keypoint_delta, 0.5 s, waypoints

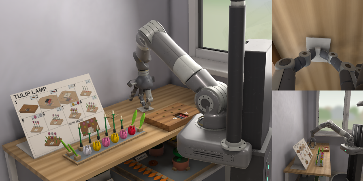R 7 778 1976, 1 100 -2, -47 2 88, 8, tips 0 -17 175, 30 118 163, 0 15 177, -30 115 165. Base. Camera 1608, -2 33 94, 100 6 0

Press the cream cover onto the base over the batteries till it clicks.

R502480497495499507504499493t500513494i500485510m500480491r500494505 B500500500
